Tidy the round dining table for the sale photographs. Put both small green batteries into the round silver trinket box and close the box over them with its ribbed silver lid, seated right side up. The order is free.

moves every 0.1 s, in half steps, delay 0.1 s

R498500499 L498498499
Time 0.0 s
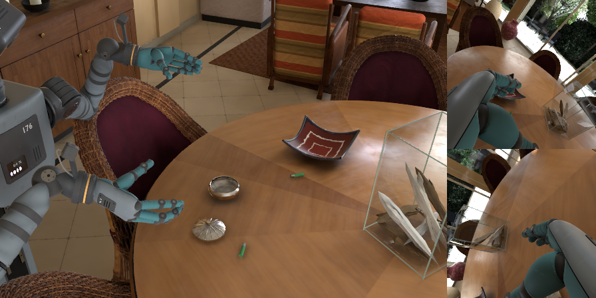C533 R471644436576508565558537427096t515488623i521606624m504606625r487607622l472604602e388656372 L474625541574527438436498423096t515512623i521394624m504394625r487393622l472396602e391670568

R498494499 L498494499
R498482499e500484500 L496482499e500484500
R498468499e500468500 L496468499e498468499
R496454499e502456499 L496454499e502456501
R496448499e504454501 L498448499e508452506
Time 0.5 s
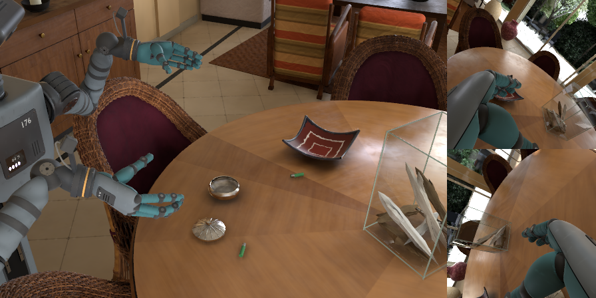C533 R470637436576508565558537427096t515488623i521606624m504606625r487607622l472604602e389650372 L473618541574527438436498423096t515512623i521394624m504394625r487393622l472396602e391663569

R498450499e504456501 L498450499e507452504
R498458501e500460500 L498458499e500458500
R498460499e500460500 L498460499e498460499
R496460499e500458500 L496458499e500458500
R498460499e500460500 L496458499e500460500
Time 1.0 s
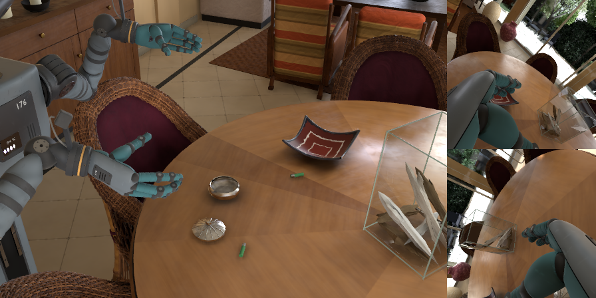C533 R470625436576508565558537427096t515488623i521606624m504606625r487607622l472604602e389638372 L474606541574527438436498423096t515512623i521394624m504394625r487393622l472396602e392651569

R498462499e500462500 L498460501e498462499
R498470499e496466501 L498470501e492468494
R496484499e496480501 L496484499e492484494
R496496499 Le495496497
hold
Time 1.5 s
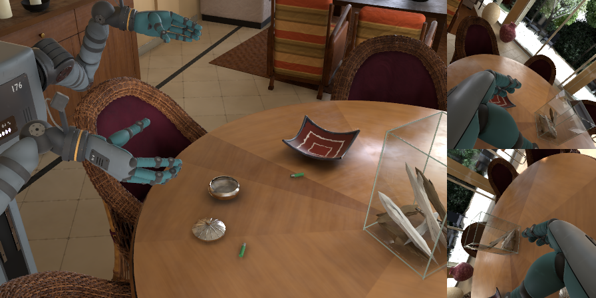C533 R470619436576508565558537427096t515488623i521606624m504606625r487607622l472604602e388631372 L473600541574527438436498423096t515512623i521394624m504394625r487393622l472396602e391645568

hold
L498498499
hold
Li499500500m500504500
Li498500500m500524497r500516501l500505502
Li496500500m501551480r500543492l502529507
Li495500500m502555456r502562465l506558491
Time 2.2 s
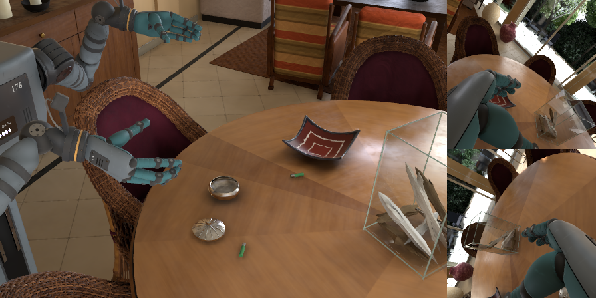C533 R470619436576508565558537427096t515488623i521606624m504606625r487607622l472604602e388631372 L474600541574527438436498423095t515512623i520394624m504409624r487403622l472399604e391645568

Lm502535456r503549448l507559463
Lm501513473l505534455
Lr501504479l501508466
Lm500501495l500500489
Lt500499500i500502500r500499495l500499495
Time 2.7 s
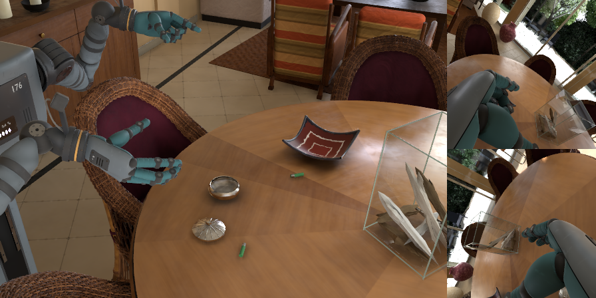C533 R470619436576508565558537427096t515488623i521606624m504606625r487607622l472604602e388631372 L474600541574527438436498423070t515512623i515396624m506457578r490461570l478462563e391645568

L503510489507508502500t500493501i500507501
L512526474516518506500t500488501i500512500
L520544459521524509500t500486500i500508499
L526560448523524508500t500487495
L529568439520522507500t500488488i500506490
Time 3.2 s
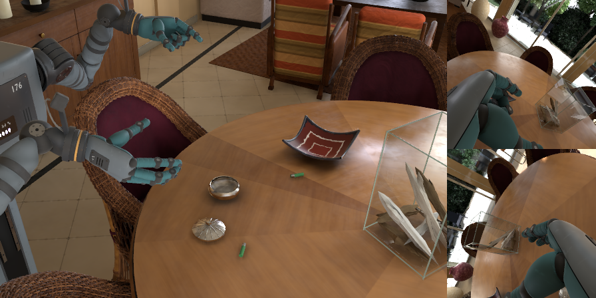C533 R470619436576508565558537427096t515488623i521606624m504606625r487607622l472604602e388631372 L477608535563538432426503433050t515499624i515410626m506456574r490460566l478461560e391644568

L530572434520520507500t500488484i500511483
L532574434519520508500t501490487i501511484
L532574434519520508500t501489493i501510491e524478514
L530576434519520508500t501490497i501510497e535472516
L530576434516518506500t500495499i500506499e545470513
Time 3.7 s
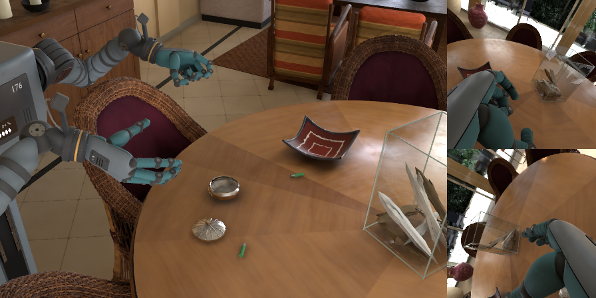C533 R470619436576508565558537427096t515488623i521606624m504606625r487607622l472604602e388631372 L486629517545555430414508450024t517480607i516425608m506456574r490460566l478461560e396640571

L533576436516516506500i501505500e558472508
L532572434516518506500i500503500e569464504
L531570436516516506500e575456503
L529568439514514505500t501497500e584442497
L524556448511512503500t500499500i500502500e579432494
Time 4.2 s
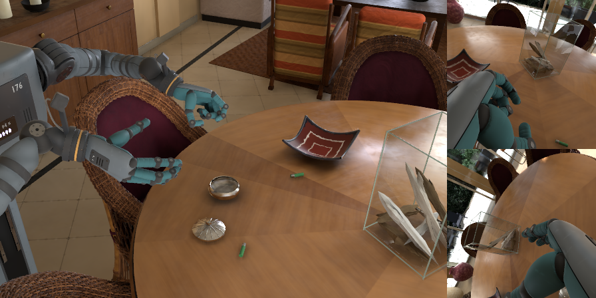C533 R471619436576508565558537427096t515488623i521606624m504606625r487607622l472604602e388631372 L495650499530568433406508467017t516477606i517432608m506457574r490460566l478461560e414629572

L516540467509508504500t501495499i501506498m500500498r500500498l501500498e560444492
L513528478507506502500t500499500i500501500m501500500r500500501l501500500e542478487
L512524482506504500500t501495499i501504499m500500499r500500499l500500499e526516483
L509524481506506500500t500500501i499497501m500500501r500500501l500500501e517544477
L509532473507508502500e517562469
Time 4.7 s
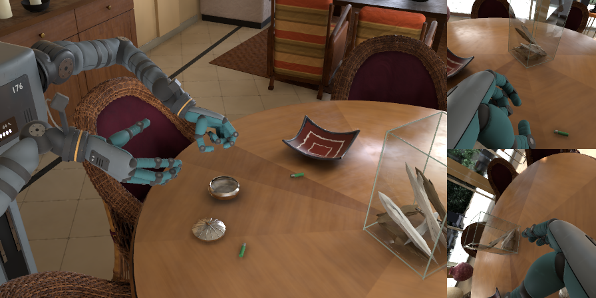C533 R470619436576508565558537427096t515488623i521606624m504606625r487607622l472604602e388631372 L500661491523574436404508475011t517472606i518436607m506457573r490460565l479461559e425627569

L519552456510510506500
L527570439514514507500t500501500i500499500
L530578432516518506500
L530578434516518504500
L529578437516518504500
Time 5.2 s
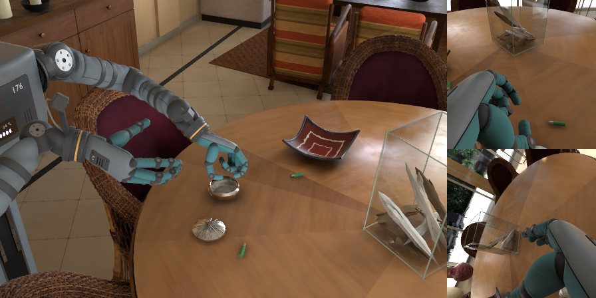C533 R471619436576508564558537427096t515488623i521606624m504606625r487607622l472604602e388631372 L507679477510582443401505489013t517473607i517433608m506457574r490460566l479461560e434645551

L527578439516516506500
L524572448514514505500
L520564458511510503500
L515554471507506502500
L508542481
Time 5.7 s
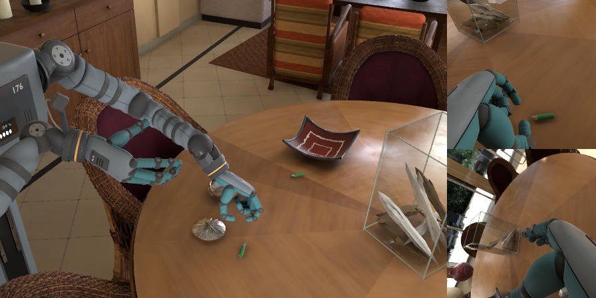C533 R471619436576508565558537427096t515488623i521606624m504606625r487607622l472604602e388631372 L514699463499588453400500503013t517473606i517433608m506457574r490460566l479461560e442651533

L500522494
L498506499499498498500
hold
L498498501
hold
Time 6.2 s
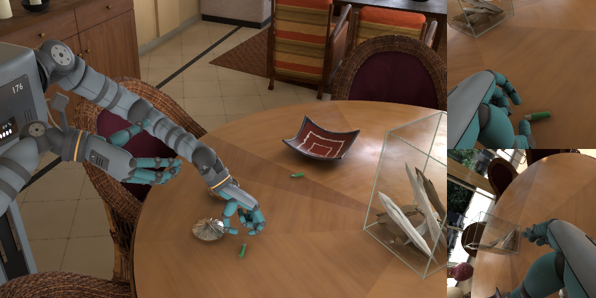C533 R470619436576508565558537427096t515488623i521606624m504606625r487607622l472604602e388631372 L515704461499588453400500503013t517473606i517433608m506457574r490460566l479461560e442653531

hold
L496496501
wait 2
L498500499
L499510490
L501520481
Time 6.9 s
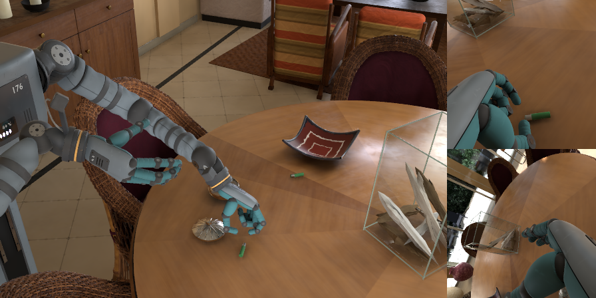C533 R470619436576508565558537427096t515488623i521606624m504606625r487607622l472604602e388631372 L515704461499588453400500503013t517473606i517433608m506457574r490460566l479461560e442653530

L501528481
L500528484
L499524490
L498518494
L498514499
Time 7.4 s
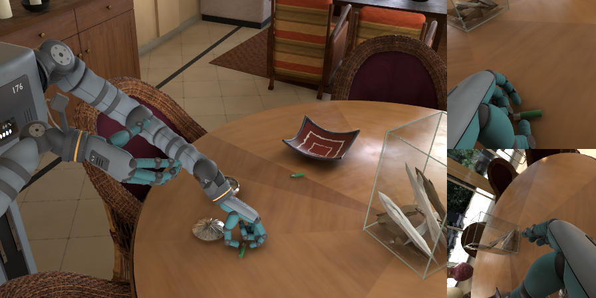C533 R470619436576508565558537427096t515488623i521606624m504606625r487607622l472604602e388631372 L516711457499588453400500503013t517473606i517433608m506457574r490460566l479461560e442655524

L498510501
hold
hold
hold
Lt500495500i501505500
hold
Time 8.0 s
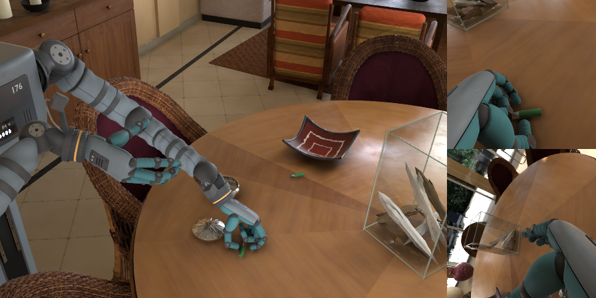C533 R470619436576508565558537427096t515488623i521606624m504606625r487607622l472604602e388631372 L516712457499588453400500503013t518473606i518434607m506457574r490460566l479461560e442655523

hold
Li500505500
hold
Lt499498500i500504500
Lt499497500i500504500
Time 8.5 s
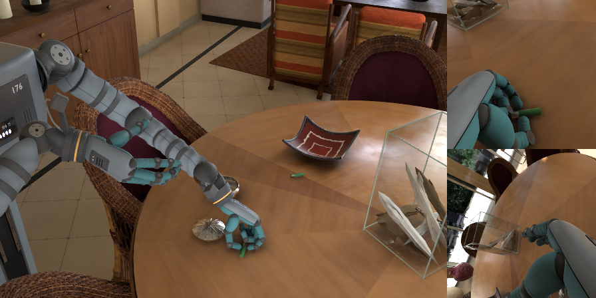C533 R470619436576508565558537427096t515488623i521606624m504606625r487607622l472604602e388631372 L516712457499588453400500503004t518468606i518441607m506457574r490460566l479461560e442655523

Li500504500
Lt499497501i500504501
Lt499497500i500502500
Lt500499499i500501499
Lt500497498i501503498m500500498r500500498l500500498
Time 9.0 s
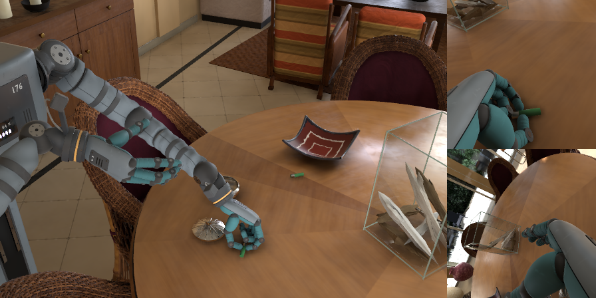C533 R470619436576508565558537427096t515488623i521606624m504606625r487607622l472604602e388631372 L516712457499588453400501503000t518466606i519444608m506457574r490460566l479461560e442655523

Lt500495497i501505497m500500497r500500497
Lm500500497l501500497
L495492503t500494498i501506498m500500497r500500497
L495474503m500500497r500500497l501499497
L495454514504502501500t500496499i501504499m500500497
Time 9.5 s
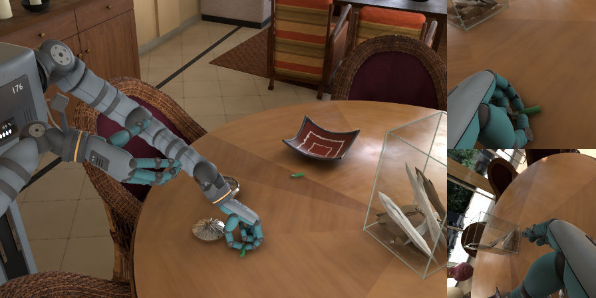C533 R471619436576508565558537427096t515488623i521606624m504606625r487607622l472604602e388631372 L516710457499588453400500503000t518465606i519445608m506457570r490460562l479460556e442655524

L492444531515506502500t500498499i500502499m500500497r500500497l500500498e515470535
L485444554523508502500t500497499m500500497r500499498l500500498e516462545
L480454574530510503500t500496498i500503498e510460553
L477464585532512504500i501504498m500499498r500499498l500499498
L476472591532512504500t500495497m500499498
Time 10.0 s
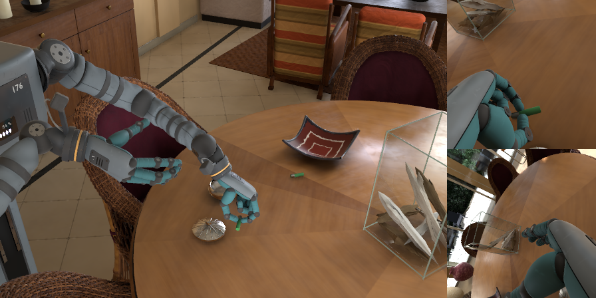C533 R470619436576508565558537427096t515488623i521606624m504606625r487607622l472604602e388631372 L512698474494596474401496510000t518465606i519445608m507456566r491459559l479460553e444645538

L475478593532512504500t500494497i501505497m500499498r499499498
L474486596532512504500m500499498l500499499
L475490593532512504500t501493497i501506497l500499499
L474494592532512504500t501494498r500499499
L477498587532512502500t501495498i501505498
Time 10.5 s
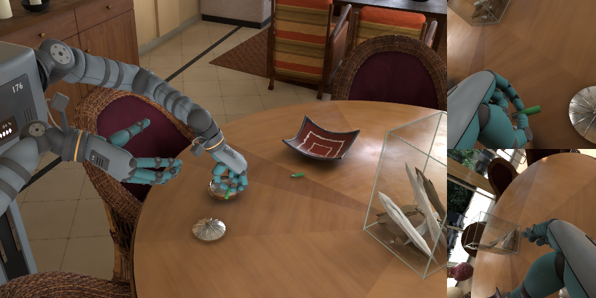C533 R470619436576508565558537427096t515488623i521606624m504606625r487607622l472604602e388631372 L505694501489599505402489519000t518465606i519445608m506455563r490458557l478458551e440636553

L479502576530510503500t500497499i500503499
L481508563523508502500m500501502r500500501l500501501
L486512547517506502500i500503498m500501503r500500502l501501502
L491512529513504501500
L495504512
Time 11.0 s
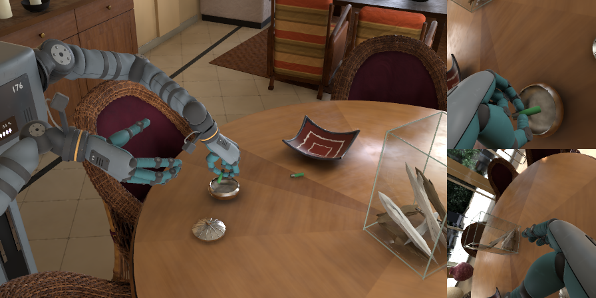C533 R470619436576508565558537427096t515488623i521606624m504606625r487607622l472604602e388631372 L501697517489596525404483523000t518465607i519445608m507456565r490458558l479459553e437631558

hold
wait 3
Lm500500501r500501501l500500501
L497500497
hold
hold
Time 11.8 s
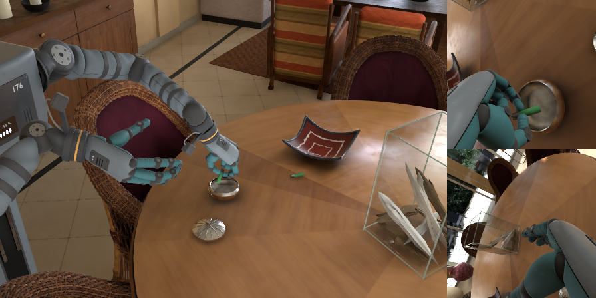C533 R470619436576508565558537427096t515488623i521606624m504606625r487607622l472604602e388631372 L500697517489596526404483523000t518465607i519445608m507456567r490459559l478459554e437631558

hold
L498510499
L498522501
L498526501
L498526501
L498524499
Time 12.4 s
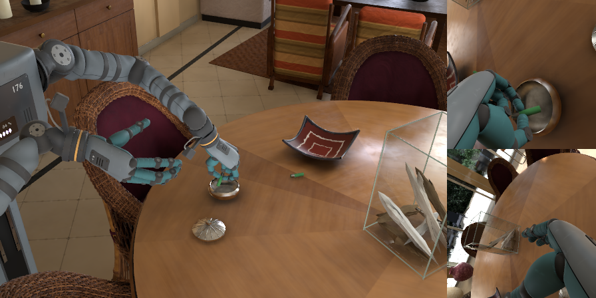C533 R470619436576508565558537427096t515488623i521606624m504606625r487607622l472604602e388631372 L501701517489596526404483523000t518465607i519445608m507456567r490459559l478459554e437634557

L498520499
L498512501
L498508499
hold
L496500499
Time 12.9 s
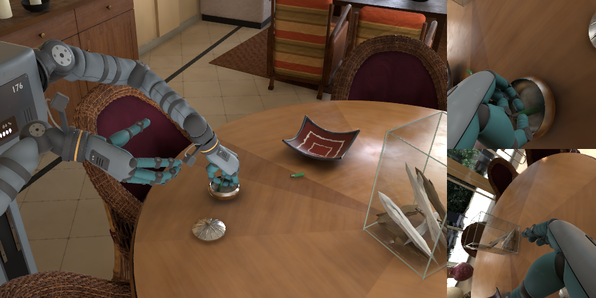C533 R470619436576508565558537427096t515488623i521606624m504606625r487607622l472604602e388631372 L501706517489596526404482523000t518465607i519445608m507456567r490459559l478459554e437636556

hold
hold
R494494493 Lt500498499i500502499
R490488486 L498496499t500499500i500501500
R485478475 L498478499t500501500i500499500
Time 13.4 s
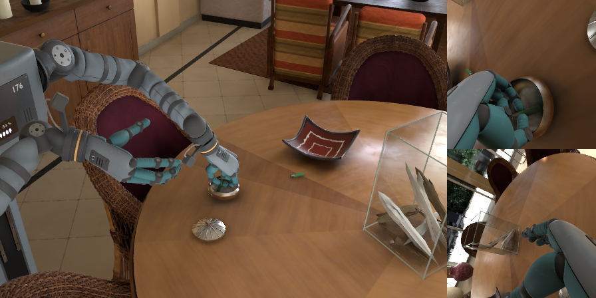C533 R470618436576508565558537427096t515488623i521606624m504606625r487607622l472604602e387630371 L501706517489596526404483523000t518465607i519445608m507456567r490459559l478459554e437635556

R480470464 L498458501t500502500i500499500
R476462455 L500436500t500503500i500498500
R472456447 L502420501t500504500i499496500m500500501r500500501
R470450440 L509408504501504498500i499494500m500501503r500501503l500501502
R469446436 L518402506502510493500t500501500m500502504r500501505l500501504
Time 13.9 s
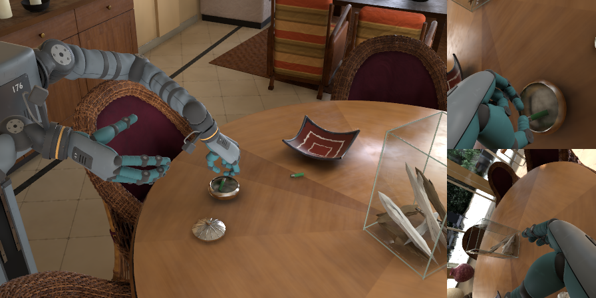C533 R465609424576508565558537427096t515488623i521606624m504606625r487607622l472604602e375622363 L501691517489596526404483523004t518468607i518442608m507456567r490459560l478459554e437628559

R466444433 L532402510504514491500m500501504
R466444433 L543406514506514490500m500500504l501501503
R466444433 L552414517507516488500m500499503r500500502l500500501
R468446434 L561422519507518486500l500500501e523484484
R470450440 L570430521509518485500m500499501l500500501
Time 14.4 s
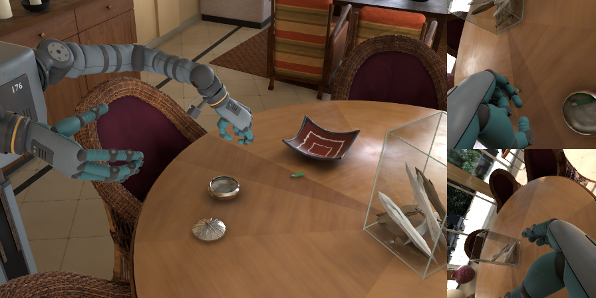C533 R457594405576508565558537427096t515488623i521606624m504606625r487607622l472604602e356612359 L513666521502595531407491535006t518469607i518438608m507457573r490460565l478461559e440622559

R471454446 L576436523509520485500
R475460453 L581446526508520483500
R480468462 L584454528508522481500
R485478473 L586462529509524481500i500500499
R489486482 L586468529509524481500
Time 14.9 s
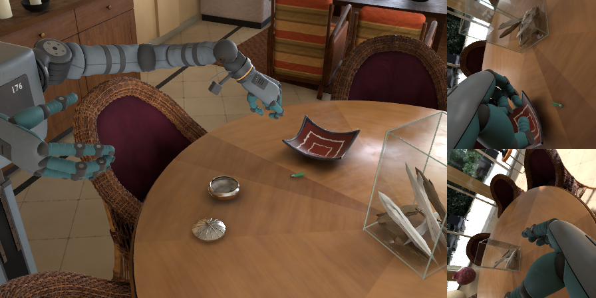C533 R451583392576508565558537427096t515488623i521606624m504606625r487607622l472604602e348609360 L537650529522591536415500552007t518469607i518438608m507456574r490460566l478461559e448621550

R494492491 L579478527509522481500
L573488524508520483500
R496500501 L557498520507516486500
L539506515505510488500
L519506508504506493500
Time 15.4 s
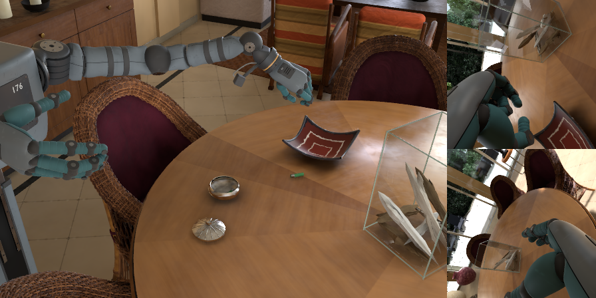C533 R450581391576508565558537427096t515488623i521606624m504606625r487607622l472604602e347608360 L557646535540584536426507567007t518469607i518438608m507456574r490460566l478461559e457616536

L502502501
hold
hold
hold
hold
R496500499 L494500500
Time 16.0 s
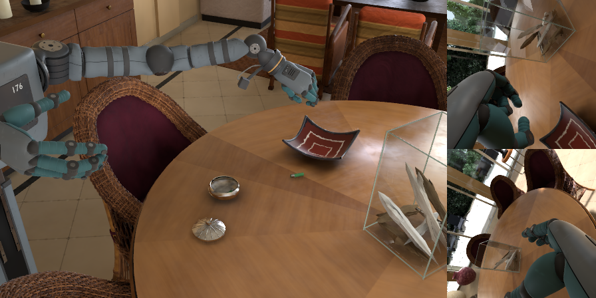C533 R450581391576508565558537427096t515488623i521606624m504606625r487607622l472604602e347608360 L559647536543583536427507568007t518469607i518438608m507456574r490460566l478461559e457615535

L492500500
hold
hold
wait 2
R496506501 L496504499
R496514501e502512499 L496512499e502510493
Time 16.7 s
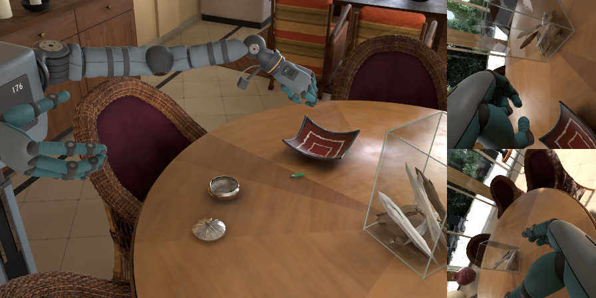C533 R450582391576508565558537427096t515488623i521606624m504606625r487607622l472604602e347609360 L559647536543583536427507568007t518469607i518438608m507456574r490460566l478461559e457616536

R498524499e504526499 L496524499e503524495
R498534499e506538498 L496532499e503534495
R498542499e506546498 L496540501e503542495
R496550501e502548499 L494548502e503546495
R496554501e496546501 L494554500e501548496
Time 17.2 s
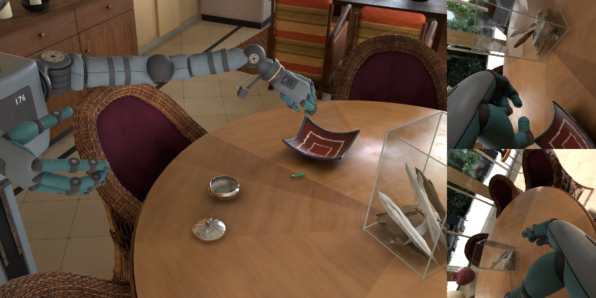C533 R450591390576508565558537427096t515488623i521606624m504606625r487607622l472604602e346618360 L559657536542583537427507568007t518469607i518438608m507456574r490460566l478461559e457626536

R496548501e498540501 L496546499e502542493
R498542499e504542499 L496540499e502540493
R498536499e508542498 L496534499e503538495
R498542499e506544498 L496540499e503540495
R496542501e504546499 L496542499e503542495
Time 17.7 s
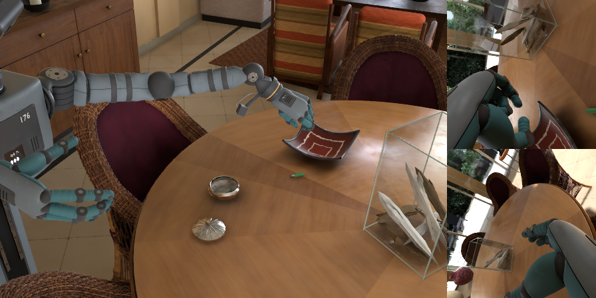C533 R450604391576508565558537427096t515488623i521606624m504606625r487607622l472604602e345630360 L559669536543583536427507568007t518469607i518438608m507456574r490460566l478461559e457638536

R496544501e506546498 L496544499e503544495
R498542501e506546498 L496542499e503544495
R498546499e504546499 L496544501e502544493
R498544499e504548499 L496544499e502544493
R496542501e504544499 L496540499e501542496
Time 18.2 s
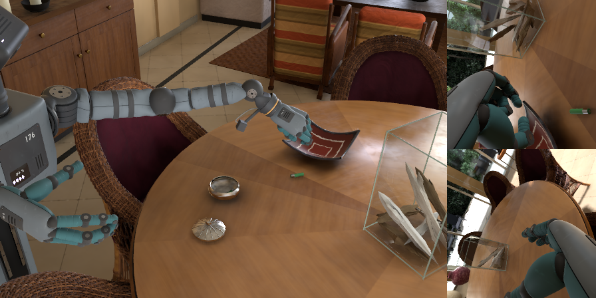C533 R450616390576508565558537427096t515488623i521606624m504606625r487607622l472604602e346642360 L559682536543583536427507568007t518469607i518438608m507456574r490460566l478461559e457651536

R496542501e504544499 L496540499e501542496
R496542499e504546499 L496542501e501542496
R498544499e506546498 L496542499e503544495
R498544501e506546498 L496542499e501544496
R498542501e506546498 L496542499e503544495
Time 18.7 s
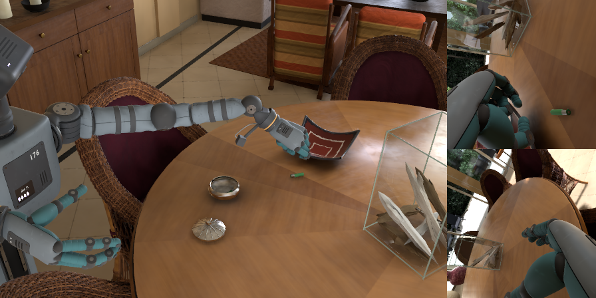C533 R450628391576508565558537427096t515488623i521606624m504606625r487607622l472604602e346654360 L559694536543583536427507568007t518469607i518438608m507456574r490460566l478461559e457663536

R498538501e508546498 L496538501e503542495
R498530501e512542499 L496528499e503536495
R498520501e510530497 L496518499e502524493
Re506512498 Le501506496
R496502499
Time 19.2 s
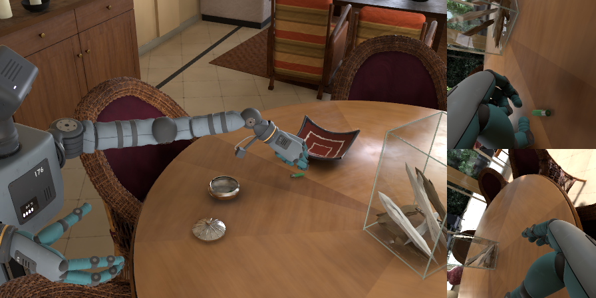C533 R450636391576508565558537428096t515488623i521606624m504606625r487607622l472604602e347663360 L559702536543583536427507568007t518469607i518438608m507456574r490460566l478461559e457670536

hold
hold
hold
L498514499t499505500i499495500
L500526500t499505501
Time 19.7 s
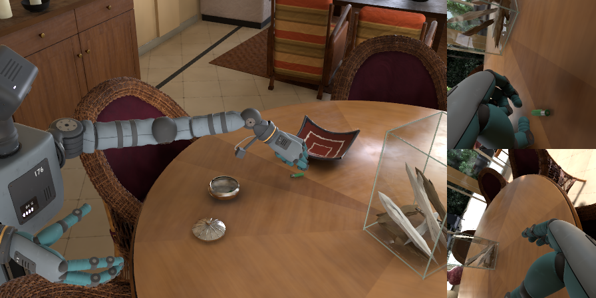C533 R450636390576508565558537427096t515488623i521606624m504606625r487607622l472604602e347663360 L559702536543583536427507568007t518469607i518437608m507456574r490460566l478461559e457671536

L501530502t499504500
L498528501502498499500
L498522499
L496516499
L496512501
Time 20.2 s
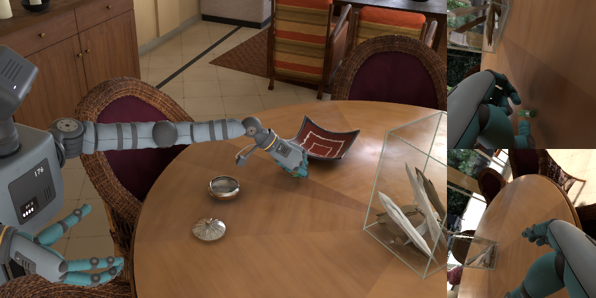C533 R450636391576508565558537427096t515488623i521606624m504606625r487607622l472604602e347663360 L559710537542583537427507568014t517473607i517433608m507456574r490460566l478461559e457673534

L496508501
hold
L496502499t501500500
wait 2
Lt502495500i501505500
hold
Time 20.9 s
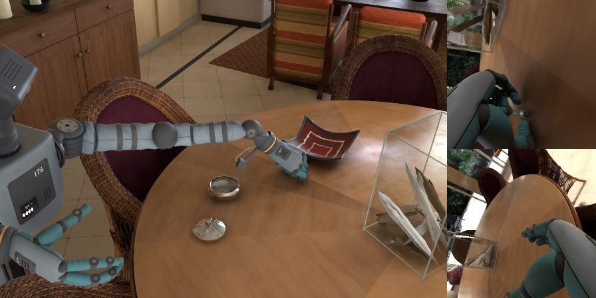C533 R450636390576508565558537427096t515488623i521606624m504606625r487607622l472604602e347663360 L559711537542582538427507568014t516473606i517433608m507456574r490460566l478461559e457673534

Li501505500
Li500505500
Li500505500
Lt501498500i501505500
Lt501497500i501505500
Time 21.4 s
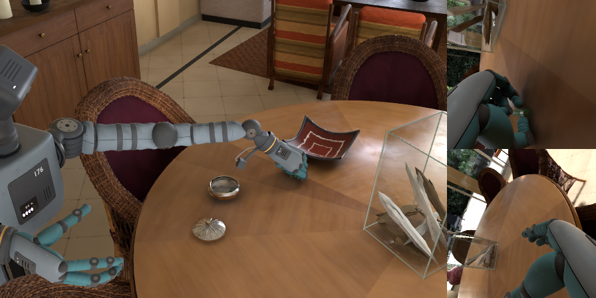C533 R450637390576508565558537427096t515488623i521606624m504606625r487607622l472604602e347663360 L559711537542582538427507568005t517469606i518441608m507456574r490460566l478461559e457673533

Lt501496500i501505500
Lt500496500i500505500
Lt500501500i500501499
Lt500499499i500503498m500500499r500500499l501500499
Lt501496497i501505496m500500497r500500497l501500497
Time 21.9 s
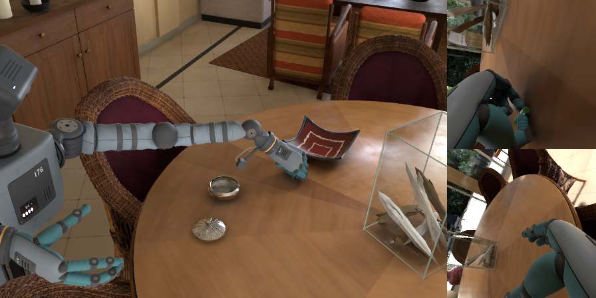C533 R450637390576508565558537427096t515488623i521606624m504606625r487607622l472604602e347663360 L559711536542582537427507568001t517466606i519444608m507456574r490460566l478461559e457673533

L494492502t501495498
L494474502t501494498i501506497m500500497r500500497
L486454495494498502500t500495498i501505498m500500497r500500497l501500498
L468442488485492506500t500497499i501503499m500500497l500500498
L445444481478486510500t500498499m500500497r500500497l500500498
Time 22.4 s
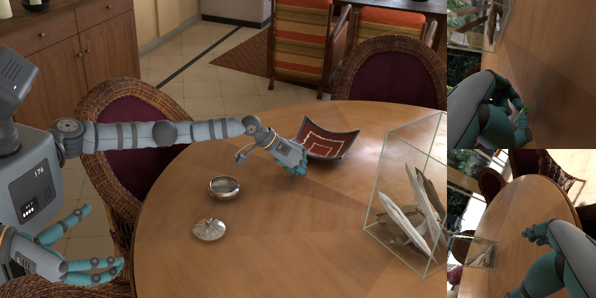C533 R450637391576508565558537427096t515488623i521606624m504606625r487607622l472604602e347663360 L558705536541584535426508566000t518466606i519445608m507456569r490460562l479461556e456672538

L429454475474482511500m500500497r500499498l500499498
L420464469473482513500t500497498i500504498
L415472467471482514500t500496498m500500498r499499498
L413478467469482514500i501505497m500499498l500499498
L411484468469482514500t500495498i501506497m500499498r500499498
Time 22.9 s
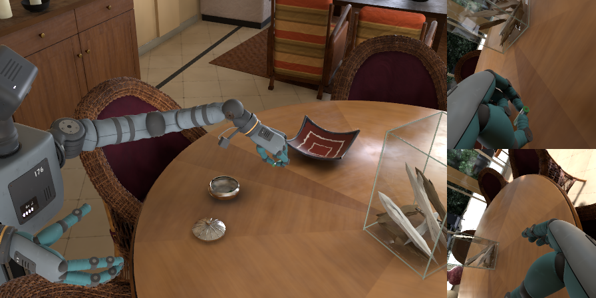C533 R450636391576508565558537427096t515488623i521606624m504606625r487607622l472604602e347663360 L537695527527595518415514550000t518466606i519445608m507456565r490459559l479460553e445673555

R498500501 L410488466471482514500t500494497m500499498r500499498
L410492466471482514500l500499499
L415498467471484514500t500493497i501507496r500499499
L422502471473484513500
L436506476476486510500
